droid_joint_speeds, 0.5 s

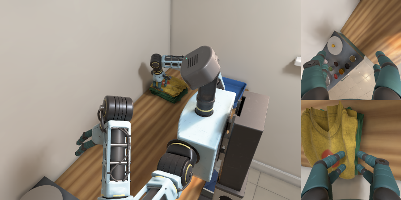R joints 63 76 -64 98 72 -97 -63, 447 -469 88, -3 -24 -97, 13 96 -24, 25, tips 19 -21 131, 19 21 131, -19 21 131, -19 -21 131. L joints 170 81 -107 127 120 -115 85, 299 310 401, 42 3 -91, -75 -56 -37, 112, tips 19 66 131, 19 -66 131, -19 -66 131, -19 67 131. Torso joints 622. Base. Camera -82 653 987, 37 -68 -63, -89 -45 -4

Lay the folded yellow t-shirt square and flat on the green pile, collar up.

[-0.03, 0.01, 0.00, -0.02, 0.02, 0.05, -0.01, 0.77, 0.000, 0.000, 0.000, 0.000, 0.000, 0.000, 0.000, 0.000, 0.000, 0.000, 0.000, 0.000, 0.00, 0.00, 0.00, 0.00, 0.00, 0.00, 0.00, 0.00, 0.000, 0.000, 0.000, 0.000, 0.000, 0.000, 0.000, 0.000, 0.000, 0.000, 0.000, 0.000, 0.000, 0.000, 0.000, 0.000]
